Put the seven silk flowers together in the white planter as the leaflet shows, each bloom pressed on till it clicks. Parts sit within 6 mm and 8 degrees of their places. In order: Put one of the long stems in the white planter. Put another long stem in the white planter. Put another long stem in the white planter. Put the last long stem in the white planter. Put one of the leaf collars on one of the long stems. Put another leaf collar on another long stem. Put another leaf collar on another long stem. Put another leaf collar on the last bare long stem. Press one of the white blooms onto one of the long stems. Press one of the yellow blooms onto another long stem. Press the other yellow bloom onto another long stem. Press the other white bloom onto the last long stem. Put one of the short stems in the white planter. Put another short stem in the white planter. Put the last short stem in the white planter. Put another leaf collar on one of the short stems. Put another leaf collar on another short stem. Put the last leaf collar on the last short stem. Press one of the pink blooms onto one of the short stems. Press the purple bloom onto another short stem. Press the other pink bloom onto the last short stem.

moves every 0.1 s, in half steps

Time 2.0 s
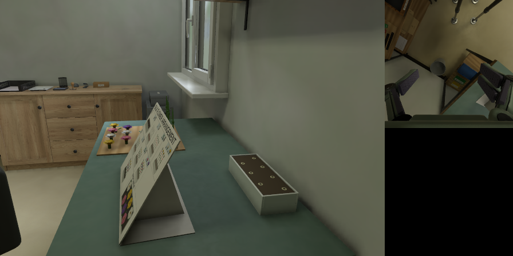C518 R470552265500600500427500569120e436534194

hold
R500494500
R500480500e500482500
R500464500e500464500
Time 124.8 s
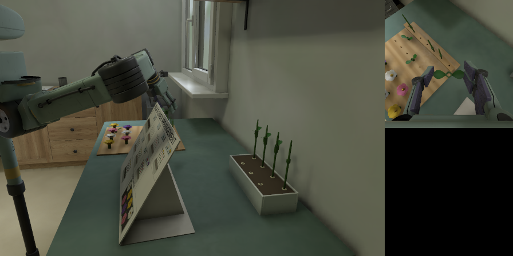C518 R474569517532583545581500441065e458525399

R546454429499536502500e488500466
R548456430497538501500e485492469
R544458433498536499500
R541460436498534499500e487492476
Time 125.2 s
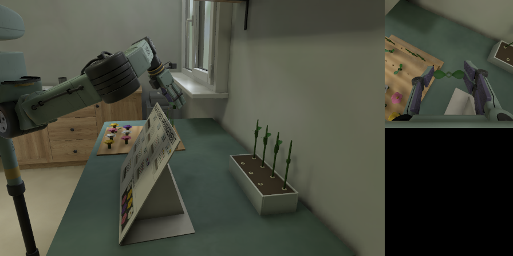C518 R483560504542584535564500423065e454523392

R542472447500528500500e501514485
R545488454500526500500e500510489
R556496454498528499500e495498490
R567498447498532499500
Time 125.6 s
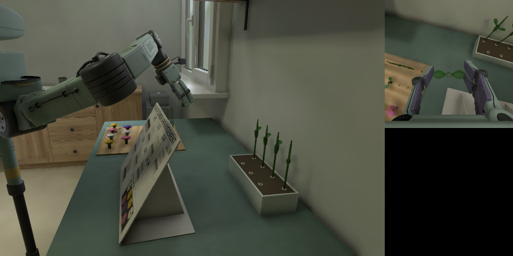C518 R494555491549584524544500410065e454524389

R573500443500536500500
R575500441500538500500
R576500440500536500500
R576500440501536498500
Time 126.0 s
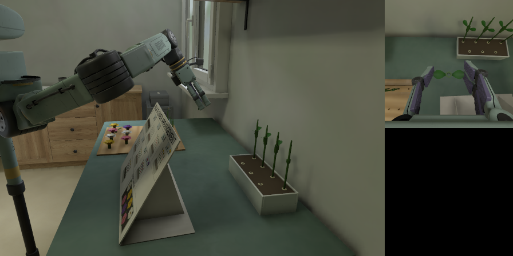C518 R511555478553584510518500402065e453523388

R574500439499538497500
R574500439498538499500
R576498440500538500500
R575498441501536498500
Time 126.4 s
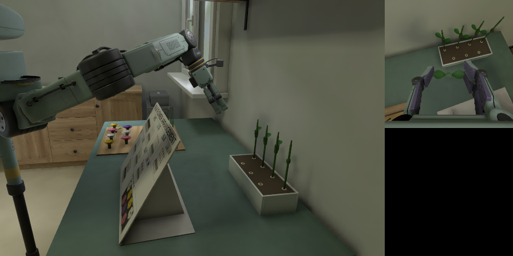C518 R525555467554584496493500400065e453522390

R575500441499536497500
R573500443499536497500
R575500443499536497500
R572500445499536497500
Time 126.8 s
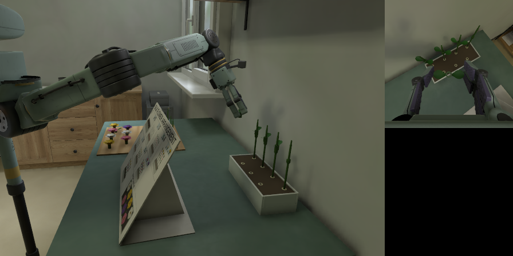C518 R544555452550584480463500407065e456522397

R566500449501532498500
R556500460501526498500
R543498473498518499500
R526500486498512499500
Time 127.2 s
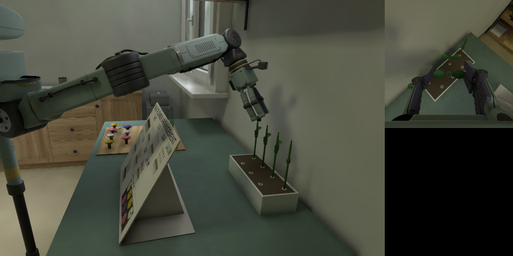C518 R555555444545584471446500416065e459524407

R513500494
hold
hold
hold
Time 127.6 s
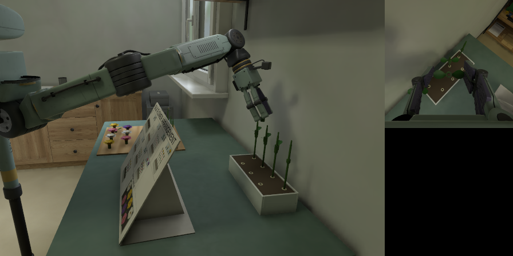C518 R558555442545584469443500418065e460524409

B500497500
B500490500
R500500500 B500481500
B500473500
